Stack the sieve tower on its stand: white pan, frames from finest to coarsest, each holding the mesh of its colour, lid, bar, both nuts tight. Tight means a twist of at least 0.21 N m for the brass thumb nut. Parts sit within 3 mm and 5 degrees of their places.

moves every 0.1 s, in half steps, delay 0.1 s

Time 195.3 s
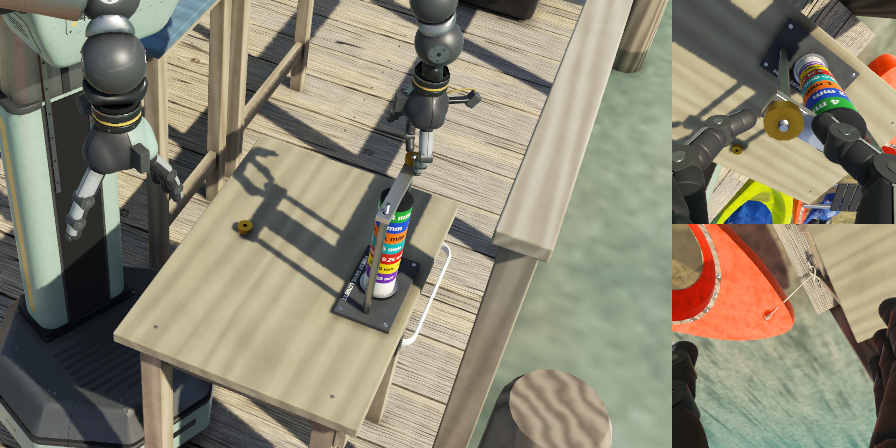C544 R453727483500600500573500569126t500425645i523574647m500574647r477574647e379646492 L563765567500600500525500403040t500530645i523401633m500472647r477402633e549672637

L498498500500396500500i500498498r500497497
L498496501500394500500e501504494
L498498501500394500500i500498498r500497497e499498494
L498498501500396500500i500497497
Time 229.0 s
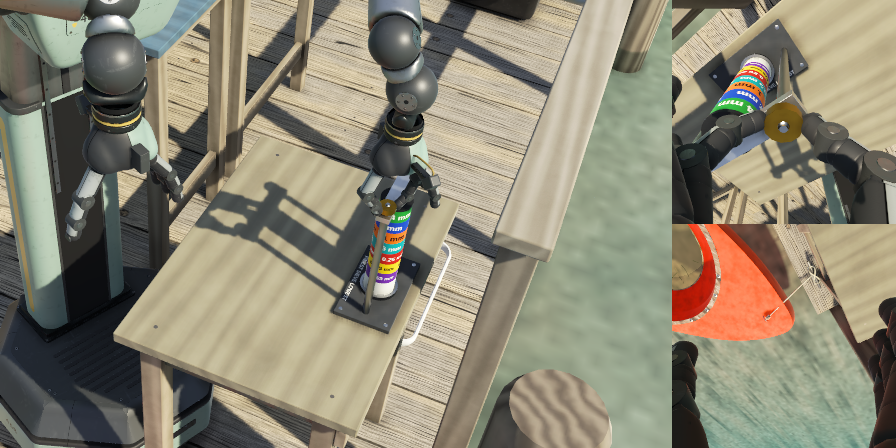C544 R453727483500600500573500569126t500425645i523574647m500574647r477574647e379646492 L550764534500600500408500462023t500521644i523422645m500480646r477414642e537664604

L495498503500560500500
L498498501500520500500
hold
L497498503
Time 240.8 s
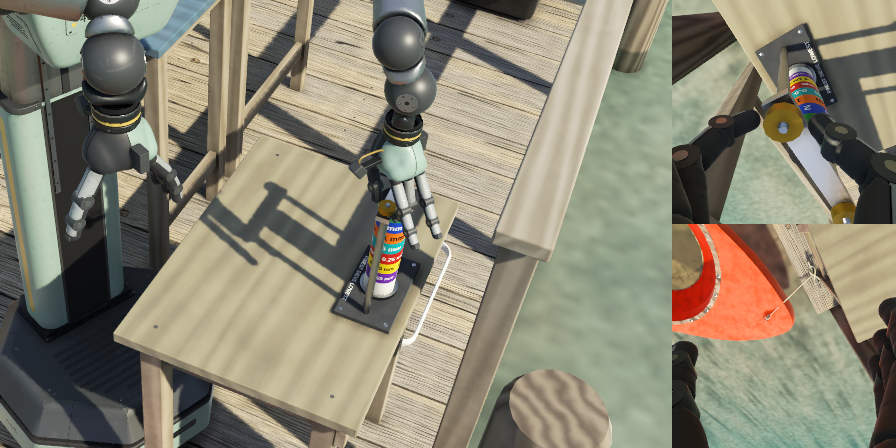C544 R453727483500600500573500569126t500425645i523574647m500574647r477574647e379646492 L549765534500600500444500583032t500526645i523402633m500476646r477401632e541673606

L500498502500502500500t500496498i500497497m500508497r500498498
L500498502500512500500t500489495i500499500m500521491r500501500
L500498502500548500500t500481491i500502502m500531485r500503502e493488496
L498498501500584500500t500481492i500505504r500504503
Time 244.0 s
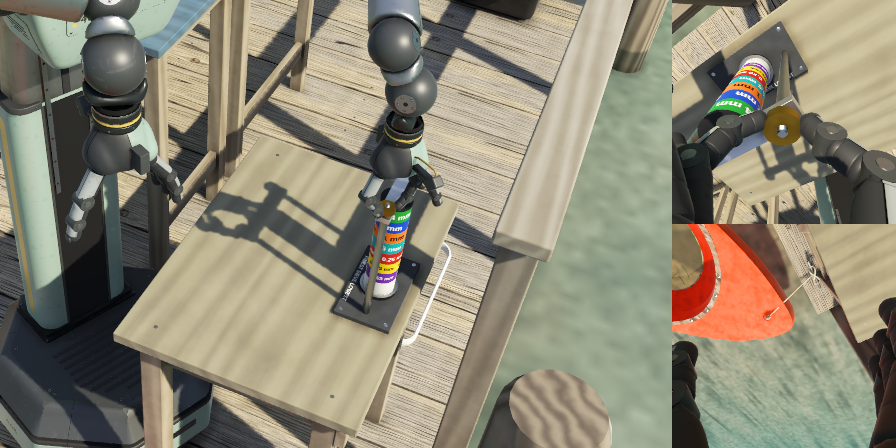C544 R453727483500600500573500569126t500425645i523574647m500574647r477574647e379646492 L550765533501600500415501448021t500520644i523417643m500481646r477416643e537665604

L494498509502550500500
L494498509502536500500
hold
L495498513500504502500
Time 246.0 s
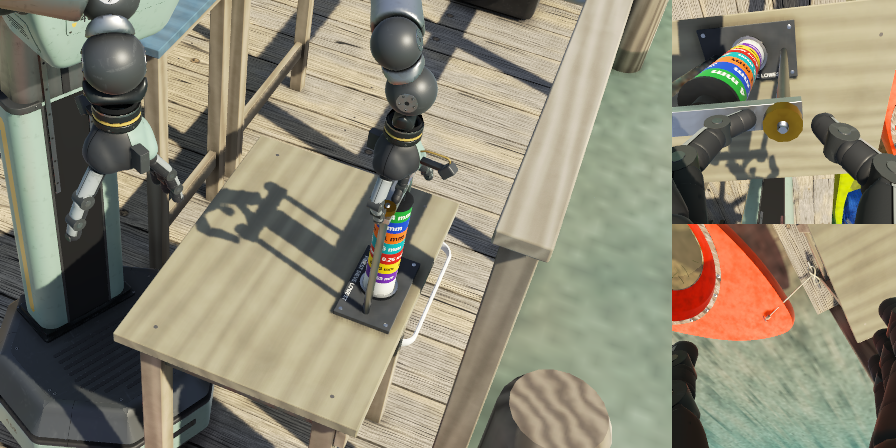C544 R453727483500600500573500569126t500425645i523574647m500574647r477574647e379646492 L550765534500600500447500415040t500530645i523401632m500472647r477403634e539669605

hold
Lt500498500m500502500r500495495
L500500502500504500500t500494500m500505500
L500500502500506500500t500491500m500509500
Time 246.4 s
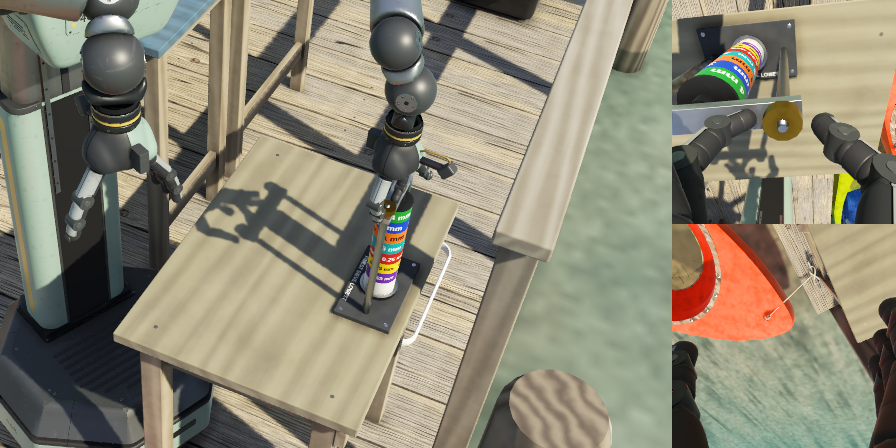C544 R453727483500600500573500569126t500425645i523574647m500574647r477574647e379646492 L549765534500600500448500415040t500530645i523401632m500472647r477401633e539669605

Lt500489500m500511500r500496496
Lt500497499m500503499
Lt500492497i500498498m500513495r500497498
Lt500485494i500501501m500525489r500501500
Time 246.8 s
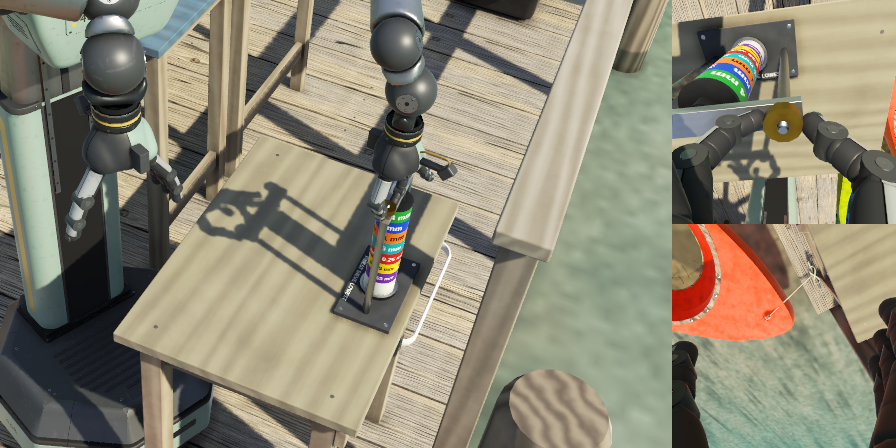C544 R453727483500600500573500569126t500425645i523574647m500574647r477574647e379646492 L550765534500600500445500416025t500522645i523401633m500479647r477402633e539669605

Lt500479491i500504503m500532484r500504503
Li500505504r500506505
Lt500479491i500506504m500531485r500507505
Li500506504r500507505
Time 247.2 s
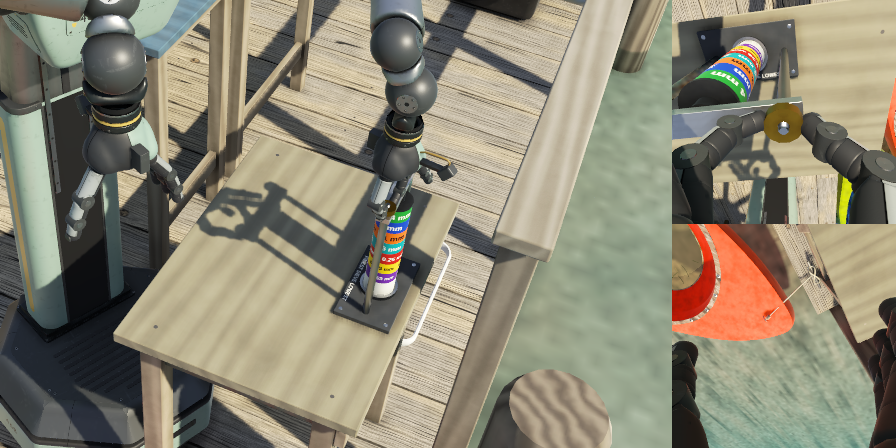C544 R453727483500600500573500569126t500425645i523574647m500574647r477574647e379646492 L550765534500600500445500416021t500520644i523404635m500481646r477404634e539669605

L500496502500504500500i500505503r500506504
L500496502500512500500i500506504r500506504
L498496501498546500500
L498496501498576500500
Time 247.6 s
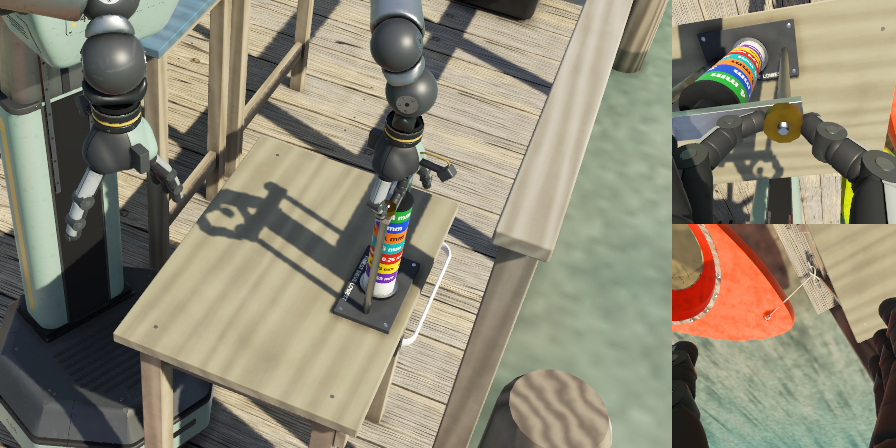C544 R453727483500600500573500569126t500425645i523574647m500574647r477574647e379646492 L550765534500600501442500418021t500520644i523412640m500481646r477412641e539668605

L500496502500554500500
L500496502500520500500
hold
hold
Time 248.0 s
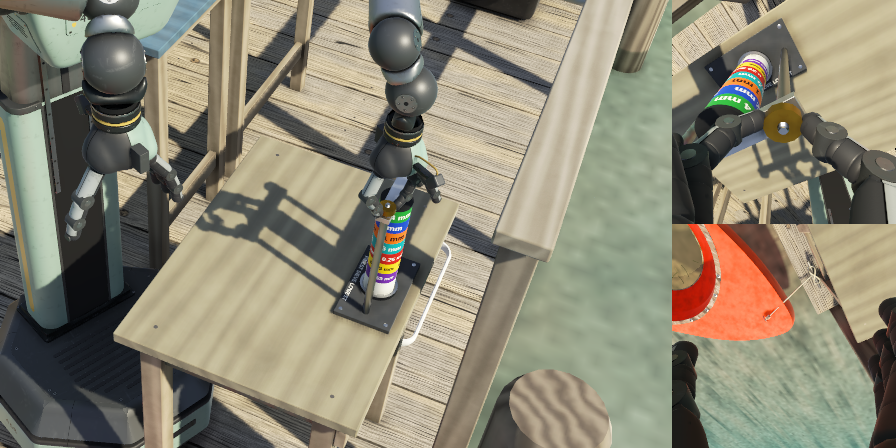C544 R453727483500600500573500569126t500425645i523574647m500574647r477574647e379646492 L550765534500600500417500444022t500520644i523415642m500480646r477415643e538666605

hold
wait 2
L499496506
hold
hold
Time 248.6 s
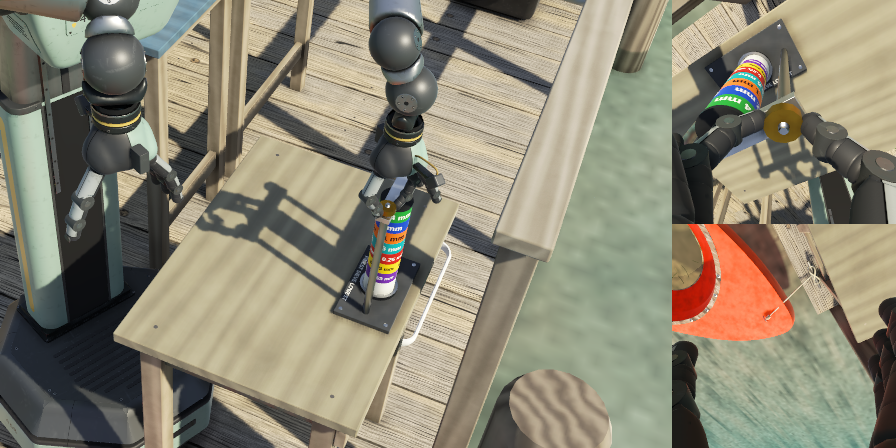C544 R453727483500600500573500569126t500425645i523574647m500574647r477574647e379646492 L550765534500600500417500444022t500521644i523415643m500480646r477415643e538666605

hold
L497496503500532500500
L497496503500556500500
L496496507502542500500
L495496511502516500500
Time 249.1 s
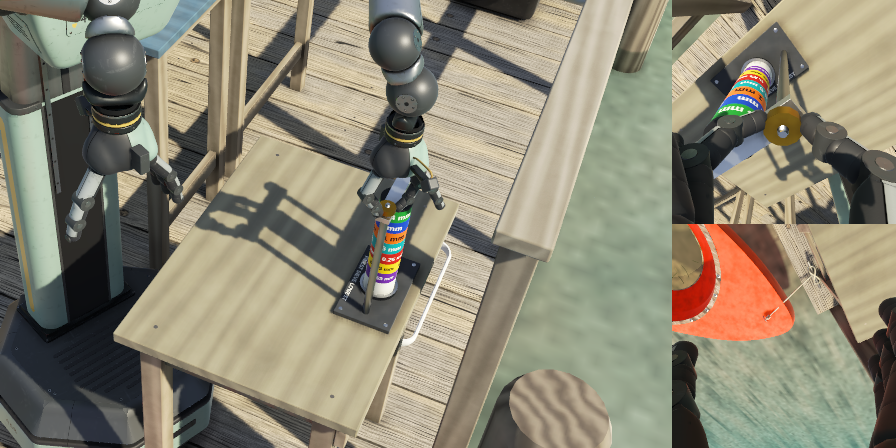C544 R453727482500600500573500569126t500425645i523574647m500574647r477574647e379646492 L550765533500600500408500462021t500520644i523415643m500482646r477415643e537665604

hold
hold
L495496511500504500500t500484494m500524490
L495496511500508500500t500494498m500508497
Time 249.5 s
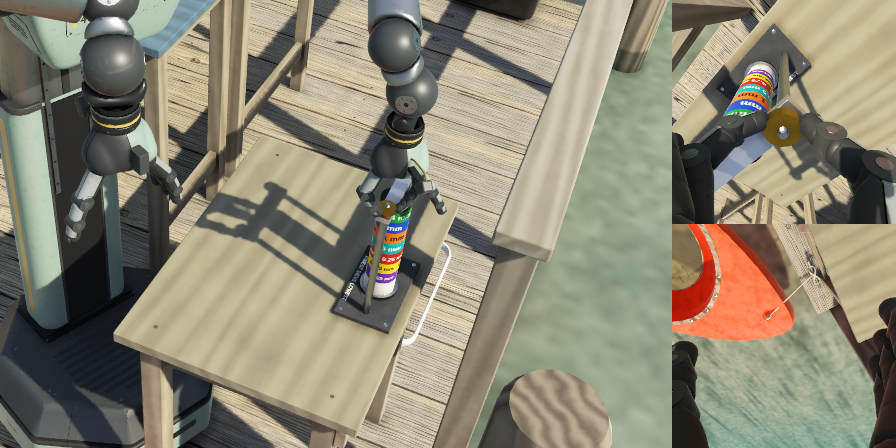C544 R453727482500600500573500569126t500425645i523574647m500574647r477574647e378646492 L550765533500600500405500468020t500520644i523415643m500482646r477415643e537664604

Lt500501500m500500501
Lm500499500
hold
L501500506500494502500t500500499m500501499
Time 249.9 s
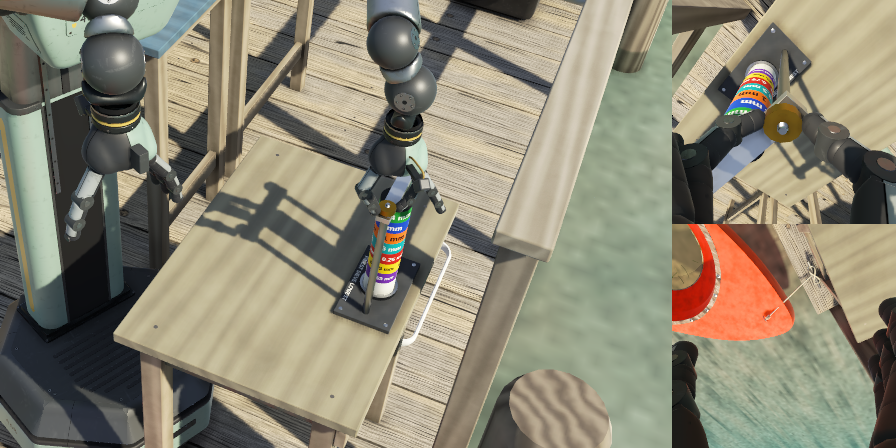C544 R453727483500600500573500569126t500425645i523574647m500574647r477574647e378646492 L550765534501600500404500471025t500522645i523415643m500479647r477415643e537664605

L501502502500460502500t500502500m500499499
L500500502500424500500t500507499i500494496m500494499r500494496
L499500504500408500500t500508500i500491494m500492500r500491494
L497498503500410500500i500491493m500494500r500490493
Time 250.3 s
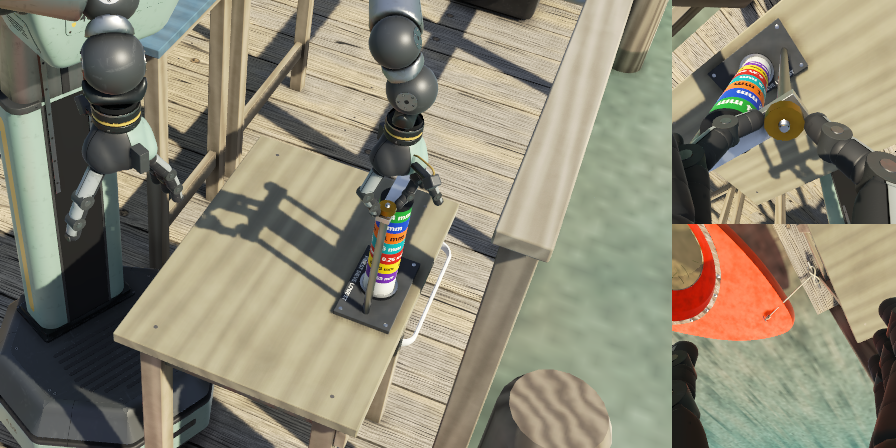C544 R453727483500600500573500569126t500425645i523574647m500574647r477574647e379646492 L550765534500600500417500444030t500525645i523414642m500477646r477414642e538666605

L497498503500444500500t500502500i500491493m500498500r500491493
L498498501i500490492r500491493
Lr500493494
hold
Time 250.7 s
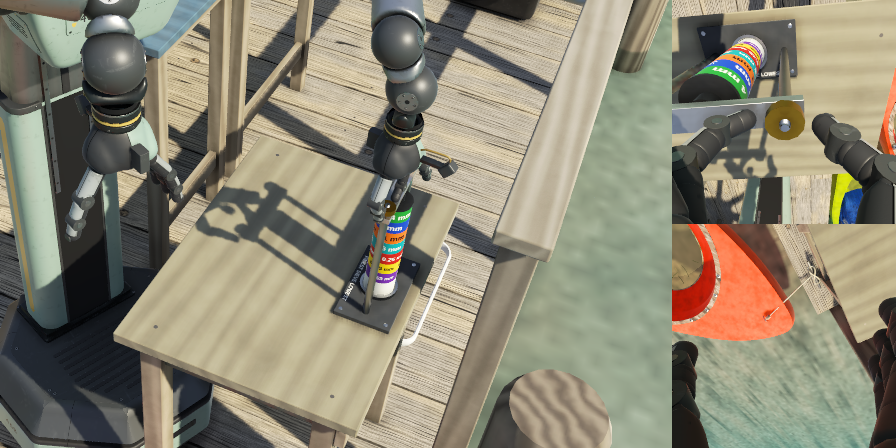C544 R453727483500600500573500569126t500425645i523574647m500574647r477574647e379646492 L550765534500600500449500414041t500530645i523402633m500472646r477402633e540669606

Li500498498r500498498
L500498502500500500500r500496497
L500498502500502500500t500497500m500503500r500497497
L500498502500504500500t500494500m500506500
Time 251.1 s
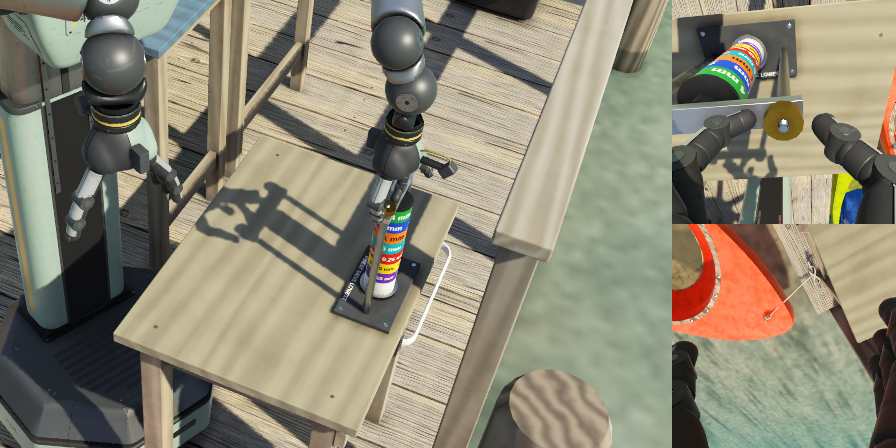C544 R453727483500600500573500569126t500425645i523574647m500574647r477574647e379646492 L550765534500600500448500414040t500530645i523398630m500472646r477399631e540669605

L500498502500504500500t500491500m500509500
Lt500489500m500511500
Lt500499500m500503500
Lt500493497i500503503m500513495r500503503
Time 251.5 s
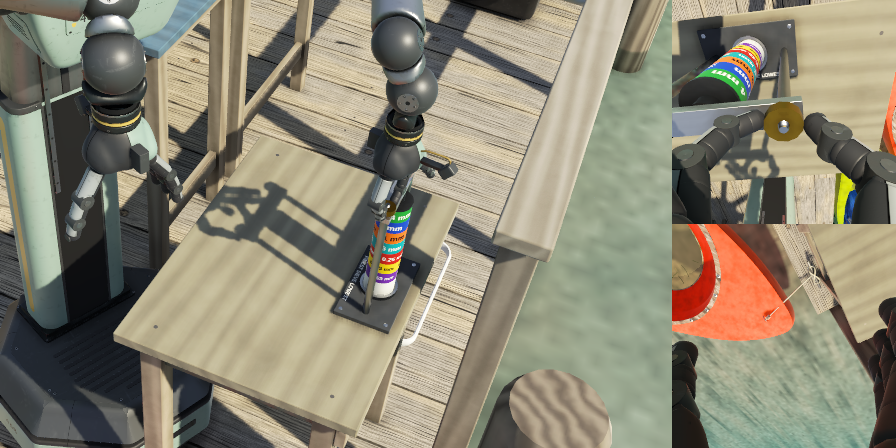C544 R453727483500600500573500569126t500425645i523574647m500574647r477574647e379646492 L550765534500600500446500416025t500522645i523398629m500479647r477398629e539669605

L499500504t500485494i500506505m500524489r500506505
Lt500480492i500506505m500531485r500506505
Li500506505m500529486r500506505
Lt500479492i500506505m500530486r500506505
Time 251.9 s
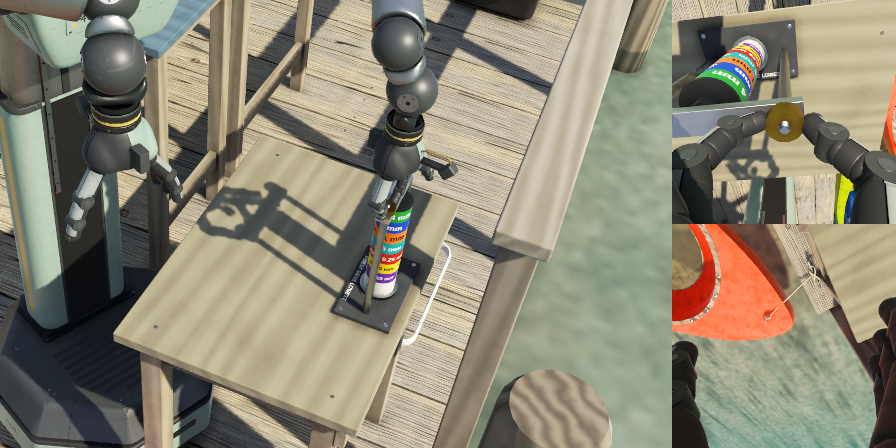C544 R453727483500600500573500569126t500425645i523574647m500574647r477574647e379646492 L550765534500600500446500416022t500521644i523401632m500482645r477401633e540669605

L498498501500502500500i500507505r500507505
L498498501500504500500i500507505r500507505
L500498502500528500500
L499498504500566500500i500504503m500531485r500504503
